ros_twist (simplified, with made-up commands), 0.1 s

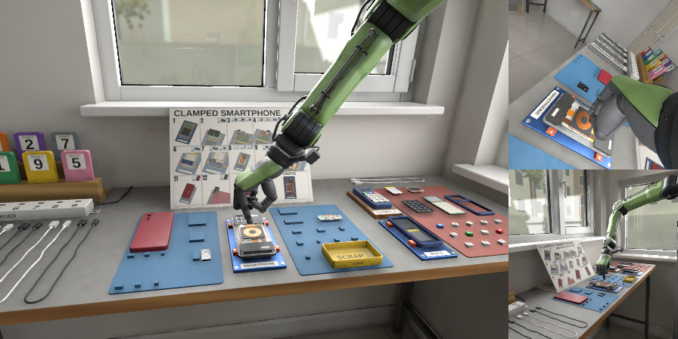R 282 -485 63, 0 0 -100, 100 1 0, 0, tips 22 46 82, 17 53 126, 6 44 79, -10 40 67. Base. Camera 383 94 375, -16 -93 -32, -99 17 2

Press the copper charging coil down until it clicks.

twist: {linear: {x: -0.001, y: -0.002, z: -0.043}, angular: {x: 0.00, y: 0.00, z: 0.00}}
gripper: {position: 0.000}
thumb: {thumb_x: 0.000, thumb_y: 0.000, thumb_z: 0.000}
index: {index_x: 0.000, index_y: 0.000, index_z: 0.000}
middle: {middle_x: 0.000, middle_y: 0.000, middle_z: 0.000}
ring: {ring_x: 0.000, ring_y: 0.000, ring_z: 0.000}
cmd_vel: {linear: {x: 0.000, y: 0.000}, angular: {z: 0.00}}
